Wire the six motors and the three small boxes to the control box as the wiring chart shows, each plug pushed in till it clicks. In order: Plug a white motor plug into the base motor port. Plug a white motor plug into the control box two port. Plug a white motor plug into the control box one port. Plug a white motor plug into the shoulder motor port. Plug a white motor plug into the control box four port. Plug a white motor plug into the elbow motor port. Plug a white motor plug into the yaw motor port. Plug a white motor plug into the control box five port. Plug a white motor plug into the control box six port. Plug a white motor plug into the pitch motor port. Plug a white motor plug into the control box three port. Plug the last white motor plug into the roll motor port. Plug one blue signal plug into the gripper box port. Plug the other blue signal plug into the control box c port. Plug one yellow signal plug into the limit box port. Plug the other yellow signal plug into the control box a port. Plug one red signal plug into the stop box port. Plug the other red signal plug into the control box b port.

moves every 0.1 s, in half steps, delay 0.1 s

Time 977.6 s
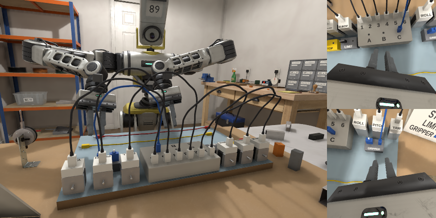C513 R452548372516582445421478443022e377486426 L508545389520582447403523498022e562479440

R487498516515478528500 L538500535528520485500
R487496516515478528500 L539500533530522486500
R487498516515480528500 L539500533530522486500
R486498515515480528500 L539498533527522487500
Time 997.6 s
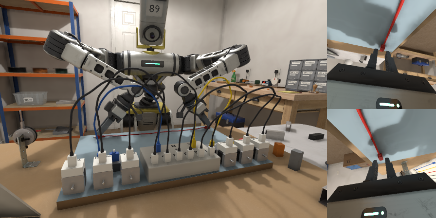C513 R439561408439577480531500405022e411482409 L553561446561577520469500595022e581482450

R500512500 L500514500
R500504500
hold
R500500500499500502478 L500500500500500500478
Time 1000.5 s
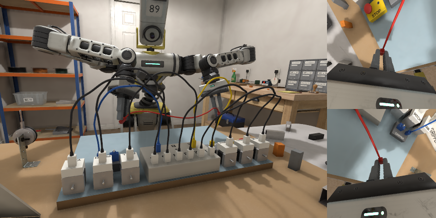C513 R467542392499593462448467421011e396478415 L559542425522593471411532533011e604478483

R534490477484520474500 L512490472473480513500
R536490478486520475500 L510492471475480514500
R537490476487520473500 L508492471475480514500
R538490474487520473500 L509490469473480513500
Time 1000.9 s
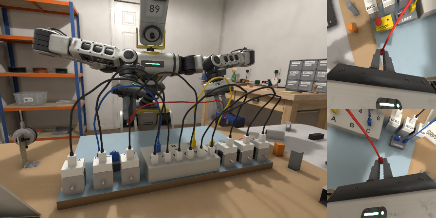C513 R474540387510587452430472434011e397480414 L562540419519588456405527513011e607481488

R541492476487520473500e521506490 L507492468473478513500
R546494476485520472500 L508494466475478514500e498502499
R549494475484522474500 L507498465475480514500e499502497
R559500476486522475500 L500502462473480513500e497512485
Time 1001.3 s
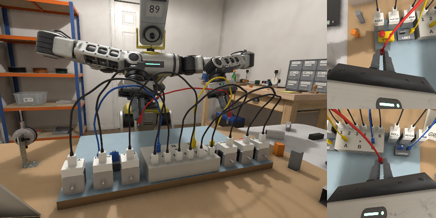C513 R485538381520577440414484451011e404483411 L564538411519578441402516490011e607483490

R570508477486520475500 L493512456474480511500
R578518479489516478500 L483528446477482510500
R582528481491512482500 L471542438478484511500
R568530477493510487500 L478544442485488508500
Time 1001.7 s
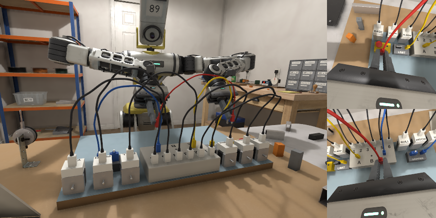C513 R498540377523569431407494464011e415488407 L562541402522569431403506475011e606487483

R549530471496506491500 L490538450491494504500
R527526469 L500528460
R512522472 L507522470
R505512482 L506512485500500500500
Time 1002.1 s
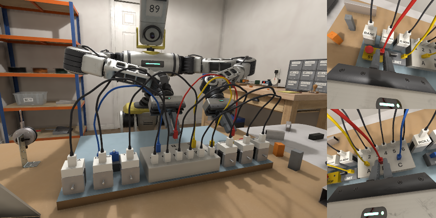C513 R510547370524565428405500468011e427495406 L560550389523564427405500469011e601493472

hold
L500500500
Le499494497
L500500500
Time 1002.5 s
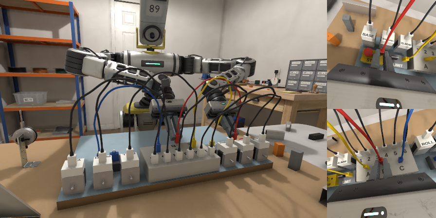C513 R511548369524565428405500468011e427496406 L560551388523564427405500469011e600493471

hold
hold
hold
hold
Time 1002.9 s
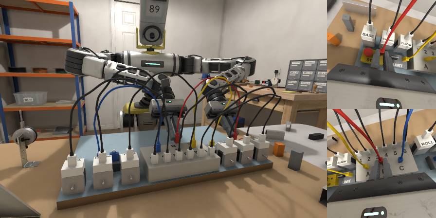C513 R510548369524565428405500468011e427496406 L560551388523565427405500469011e600493471

hold
hold
R500506500 L502504501500498500500
R499510502500502500500 L502510501
R499512502 L500512500
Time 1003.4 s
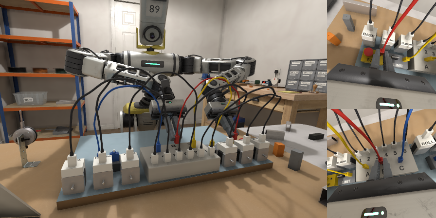C513 R510549369524565428405500468011e427496406 L561552388524564427405500468011e600493471

R500510500e504500500 L500512500
R500510500e504500500 L500512500
R502510501e500502500 L500512500
R500512500 L500512500
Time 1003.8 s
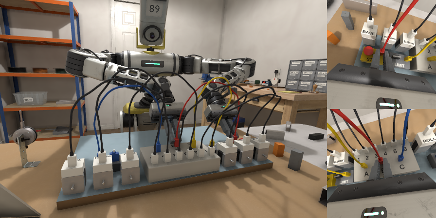C513 R510551369524564427405500469011e428497406 L561554388524564427405500468011e600494471

R500516500502500501500 L500514500503500499500
R500518500 L500518500
R500522500504500502500 L500522500504500502500
R500524500 L500524500
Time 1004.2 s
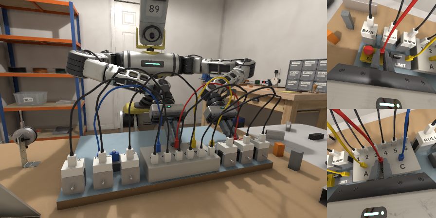C513 R510552369524564427405500469011e428497406 L561555388525564427405500468011e600495470

R500528500506500501500 L500528500
R500530500 L500530500508500502500
R500524500
hold
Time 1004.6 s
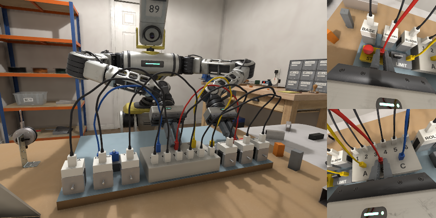C513 R510553369524564427405500469011e428498406 L561557388525564427405500468011e600496470

hold
R500510500504500502500 L500508500504500502500
R500498500500500500510 L500498500500500500510
R500496500500500500507 L500494500500498500506
hold
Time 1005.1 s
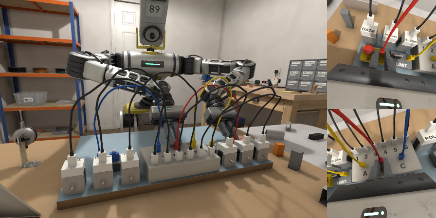C513 R510553369524564427405500469021e428498406 L561556388525563427405500468020e600496470

hold
R499498502 L499500502
R496492512 L497494510
R492484525 L494488520e505488507
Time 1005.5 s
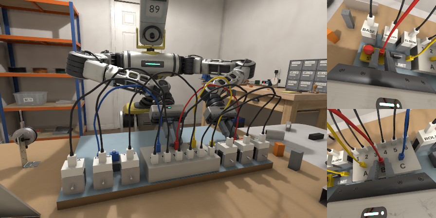C513 R510552369524564427405500469018e428498406 L560556389526564427406500467017e600496470

R485474537 L489478530
R477464544 L487472538
R458452542e462468500 L490458546
R441446535e444460505 L492446550e511488514
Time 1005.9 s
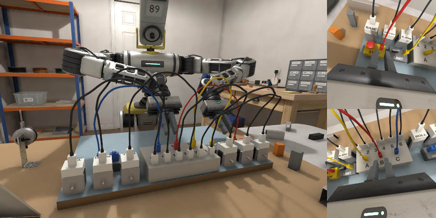C513 R506545378524564427405500469018e424495406 L558550396525564427406500467017e601493473

R430444527502500501500 L497438546502502501500
R426446518 L501434541e514462539
R423446514504500502500 L505430539502500501500
R422448512504500502540 L506432537503500499540
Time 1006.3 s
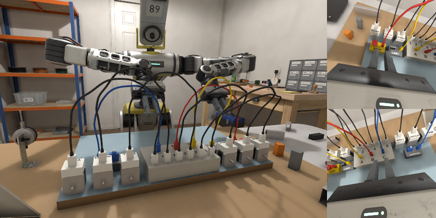C513 R491533383524564427405500469018e410487408 L558536406524564427405500468017e605488481

R432452510502500501540 L506440532503500499540
R442460508502500501530 L504450527502500501522
R456470507 L503464517
R470480505e469486520 L503476513
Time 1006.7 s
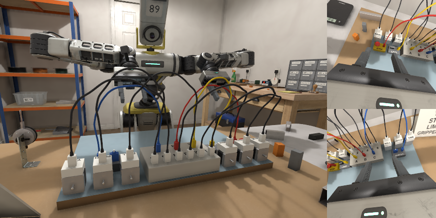C513 R476523385524566429405500469060e393483415 L559524413524565428405500468060e607483489

R486490502 L502488505
L501496503
R499500497
hold
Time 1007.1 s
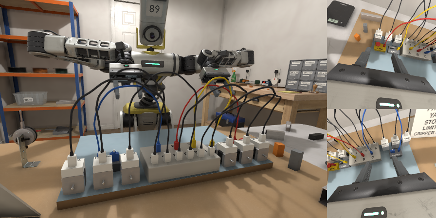C513 R474521386524566429405500469060e389481418 L559521414524566429405500468060e607482490

hold
hold
hold
hold
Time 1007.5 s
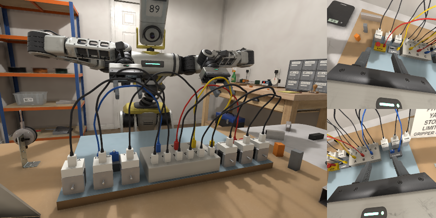C513 R473521386524566429405500469060e389481418 L559521414524566428405500468060e607482490

hold
hold
hold
hold
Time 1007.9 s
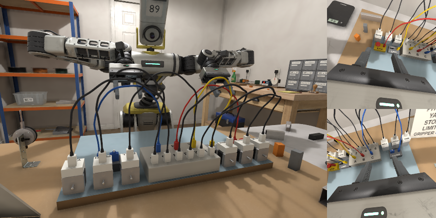C513 R473521386524566429405500469060e389481418 L559521414524566428405500468060e607482490

done
